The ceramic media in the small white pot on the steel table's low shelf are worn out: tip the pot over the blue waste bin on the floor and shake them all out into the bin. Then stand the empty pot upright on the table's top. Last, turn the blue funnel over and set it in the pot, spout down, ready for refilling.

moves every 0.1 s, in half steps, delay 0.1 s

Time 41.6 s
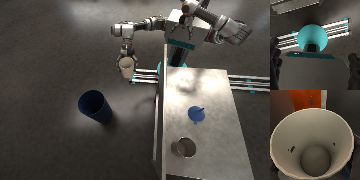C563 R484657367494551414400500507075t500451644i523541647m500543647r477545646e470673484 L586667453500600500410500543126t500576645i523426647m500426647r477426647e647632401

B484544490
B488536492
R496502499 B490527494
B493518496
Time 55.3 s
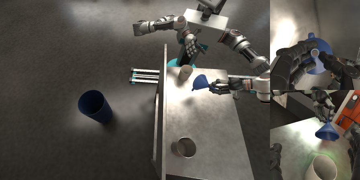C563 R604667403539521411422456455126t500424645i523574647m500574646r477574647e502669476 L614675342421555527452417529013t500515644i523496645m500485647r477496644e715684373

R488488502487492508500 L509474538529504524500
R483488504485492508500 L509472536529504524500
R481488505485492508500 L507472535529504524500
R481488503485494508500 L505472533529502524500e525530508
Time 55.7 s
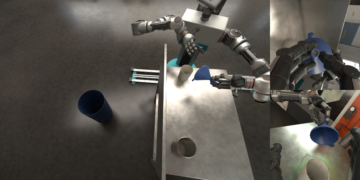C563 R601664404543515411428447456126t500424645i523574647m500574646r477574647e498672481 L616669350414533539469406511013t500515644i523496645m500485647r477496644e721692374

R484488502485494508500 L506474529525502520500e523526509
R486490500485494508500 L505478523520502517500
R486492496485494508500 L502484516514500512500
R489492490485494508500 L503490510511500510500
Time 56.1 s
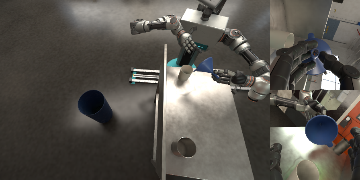C563 R598661404547507412433437460126t500424645i523574647m500574646r477574647e495674487 L617663357411512545483402494013t500515644i523496645m500485647r477496644e725698376

R494492487485494508500 L501496506t500496499r500499501
R498494484485496508500 Lt500498500i500498501m500508498r500498502
R501496480487496506500 Lt500499500m500507498r500498501
R505498478489496507500
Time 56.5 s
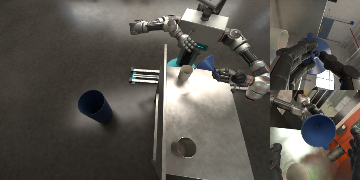C563 R596660402550500413439429465126t500424645i523574647m500574646r477574647e494676488 L618661358411506545487401489013t500516645i523496645m500485647r477495645e726700376

R506500483491498505500 Lt500497499m500506498
R504502486
R501500492498500500500
hold
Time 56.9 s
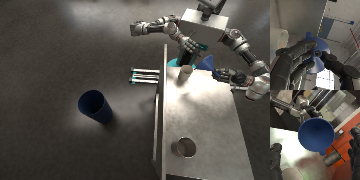C563 R597660398551497414442425468126t500424645i523574647m500574646r477574647e495677486 L618661358411506545487401489014t500517645i523494646m500486647r477494646e726700376

R502500500
hold
R500500498 L500500500502502500500
R500502488 L496502497504506503500
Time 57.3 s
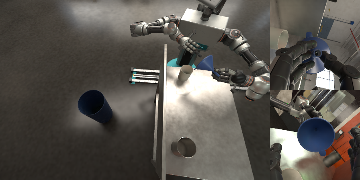C563 R597660397551496414442425469126t500424645i523574647m500574646r477574647e495678485 L617661358411506545487401489014t500517645i523494646m500486647r477494646e726700376

R499504476e505496491 L493506495507510505500
R506506454 L489510492507512505500
R517506440 L491508493508512503500
R523508439 L495504495504508503500
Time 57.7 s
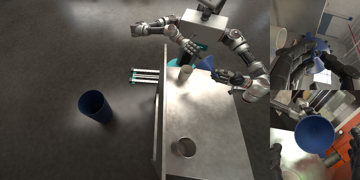C563 R598660392552496414442424469126t500424645i523574647m500574646r477574647e496677482 L616662358414502551489402486014t500517645i523494646m500486647r477494646e722702375

R523504449
R519502462 L500498502500500500500
R514502474
R509502481 L500500500
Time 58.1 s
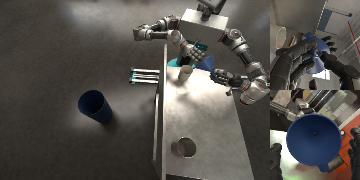C563 R603661380552496414443424468126t500424645i523574647m500574646r477574647e502678472 L616663357416500554490402484014t500517645i523494646m500486647r477494646e720703374

R504500486
R503500494
hold
hold
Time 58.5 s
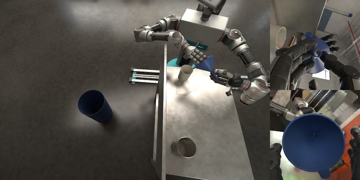C563 R604661377552496414442425469126t500424645i523574647m500574646r477574647e504678470 L616663357416500554489402484014t500517645i523494646m500486647r477494646e720703374

hold
Rt500506500i500495500m500493500r500494500
Rt500511500i500489500m500488500r500489500
Rt500511500i500489500m500488500r500488500
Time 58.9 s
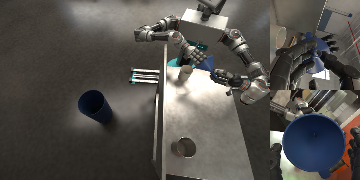C563 R604661377551496414442425469126t500426645i523572647m500572646r477572647e504678470 L616663357416500554489402484014t500517645i523494646m500486647r477494646e720703374

Rt500510500i500490500m500488500r500489500
Rt500507500i500490500m500488500r500489500
Rt500496500i500490500m500500501r500489500
Rt500494500i500490500m500502501r500491500
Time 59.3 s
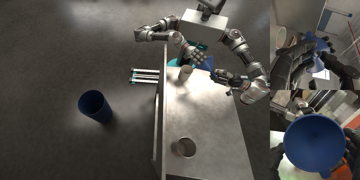C563 R604661377551496414442425469106t500436645i523558647m500560646r477557647e504678470 L616663357416500554489402484014t500517645i523494646m500486647r477494646e720703374

Rt500502501i500502500m500497501r500502500
Rt500510502m500494500r500502500
Rt500514502i500503500m500492500r500501500
Rt500510501i500497500m500495500
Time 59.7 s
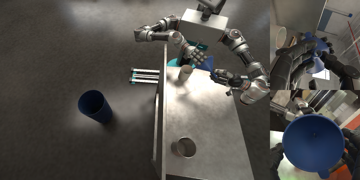C563 R604661377551496414442425469108t500433645i523557647m500558647r477554647e504678470 L616663357416500554489402484014t500517645i523494646m500486647r477494646e720703374

Rt500510501i500493500m500491500r500495500
Rm500490501r500494500
Ri500495500 Lt500496498m500505498
Rt500510502m500492501r500496501 Lt500495498m500506498
Lt500498499m500503499
L502500498t500500501m500500501
R500498502 Lt500501500i500499500m500499500r500499500
R499498504 L502500498t500502500i500498500m500498500r500498500
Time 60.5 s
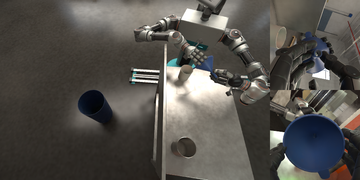C563 R604661377552496414442425469104t500435645i523555647m500557646r477552647e504678470 L616663357416500554489402484015t500518645i523494646m500485647r477494646e720703374

R500496512502500500500 L511500493t500502499i500497500m500498499r500497500
R498490526508500499500 L527500484t500503500i500496500m500497500r500496500
R501484535518500499500 L544500472t500508500i500486501m500492500r500487501
R507478535527502498500i500497501r500498500 L560500464t500512500i500484501m500488500r500484501
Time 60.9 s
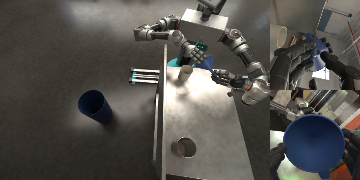C563 R604660380551499414442426467104t500435645i523555646m500557646r477552647e503676472 L618663355416500554489402484019t500520645i523492646m500483647r477492646e721703375

R514472532533502499500e512426516 L564500461t500516500i500483501m500484500r500479501
R518468531535504499500e518424513 L560500464t500518499i500481500m500482499r500479500
R520468531536504499500 L549500471i500483500r500483500
R520468531537506497500 L535500479t500507500
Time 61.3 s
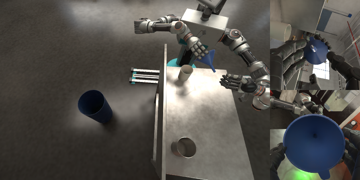C563 R606655388550517415440436452104t500435645i523556647m500557646r477552647e505662475 L632663347416500554490402484050t500535646i523472647m500467647r477470647e725702376

R520468527537506497500 L520500487t500503500
R521468525536508499500 L509500495i500497500m500499500
R521470523536508499500
R517472521536508499500
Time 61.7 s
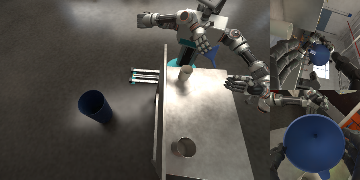C563 R611649394546540421436452439104t500435645i523556647m500557646r477552647e512650474 L637663344416500554490402484064t500542645i523461647m500460646r477460647e725701376

R512476518536510501500
R508480513534512501500
R503484508534512503500
R497488506534512503500
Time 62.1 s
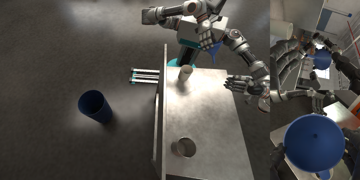C563 R613644398541560431431470434104t500435645i523556647m500557646r477552647e521641471 L637663344416500554489402484064t500542645i523460647m500460646r477460647e725701376

R492492501534514503500
R484498496534516505500
R479502491534516505500
R472510486534516505500
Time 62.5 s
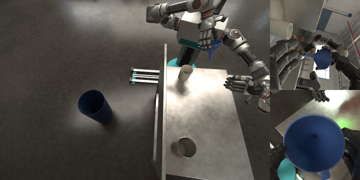C563 R611642399533577445425486435104t500435645i523556647m500557646r477552647e529636468 L637663344416500554489402484064t500542645i523460647m500460646r477460647e725701376

R461516478533516507500
R452522471533516509500
R448530468531516510500
R446534466531518510500
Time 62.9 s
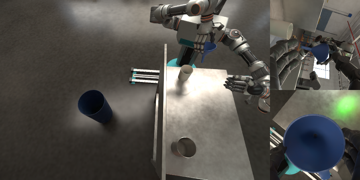C563 R603646395524590464418499443104t500435645i523556647m500557646r477552647e535635464 L637663344416500554489402484064t500542645i523460647m500460646r477460647e725701376

R450536469529516510500
R457536474525514510500
R466534481517510508500
R480532487509506505500
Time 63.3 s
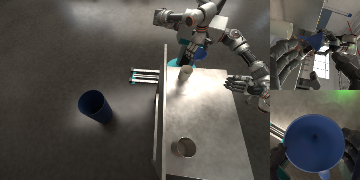C563 R592654389514597482412505453104t500435645i523556647m500557646r477552647e541638458 L637663344416500554489402484064t500542645i523460647m500460646r477460647e725701376

R489524492506504503500
R496510497502502502500
hold
hold
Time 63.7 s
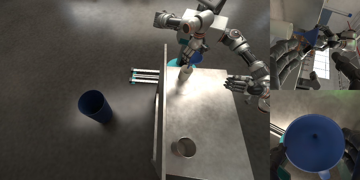C563 R589659387511599487410505456104t500435645i523556647m500557646r477552647e541640456 L637663344416500554489402484064t500542645i523460647m500460646r477460647e725701376

hold
R502520500498500502500
R502542502e475510507
R501560504498500502500
